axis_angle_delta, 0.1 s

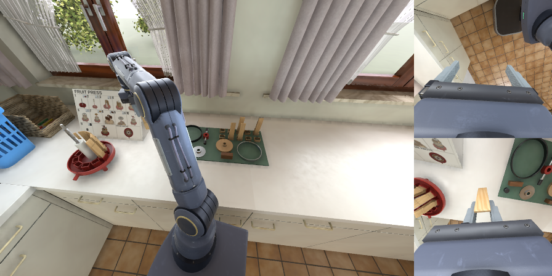R 441 -517 266, 0 0 -100, -90 -43 0, 27. L 451 162 384, -1 0 -100, -97 26 1, 110. Base. Head -74 46. Camera -5 -78 663, 19 -67 -72, -96 -28 0

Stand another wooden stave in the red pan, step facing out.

right position: 4.6 4.8 -1.1; rotation: 0.00 0.01 1.00 11.5; gripper: 0.0
left position: 0.0 0.0 0.0
base: 0.0 0.0 0.0
head: 0.1 0.0
